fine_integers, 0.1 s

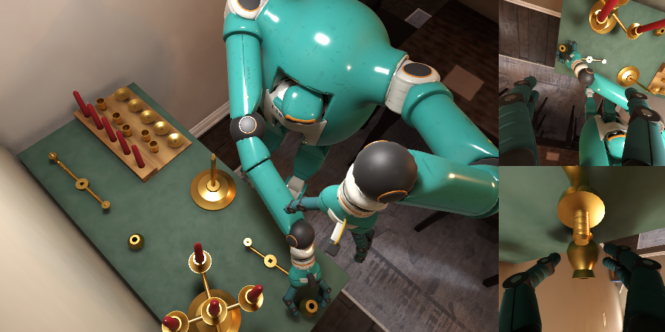R 534 308 44, 42 52 -74, -79 61 -1, 64, tips 0 -41 146, 12 40 147, -12 40 147. L 489 208 442, 0 0 -100, 0 -100 0, 126, tips 0 75 145, 12 -74 147, -12 -74 147. Base. Camera 746 138 1014, -44 -17 -88, -52 85 10
53438,30849,4447,-10802,21951,3980,6374,0,-4102,14552,1151,3982,14700,-1151,3982,14700,48913,20824,44170,31409,23,20,12610,0,7514,14544,1151,-7407,14654,-1152,-7407,14654,0,0,0

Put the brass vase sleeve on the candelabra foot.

53456,30840,3802,-10800,21939,3966,6437,0,-4143,14549,1151,4017,14710,-1152,4017,14710,48910,20827,44179,31406,23,22,12610,0,7516,14543,1152,-7410,14652,-1152,-7410,14652,11,-15,3
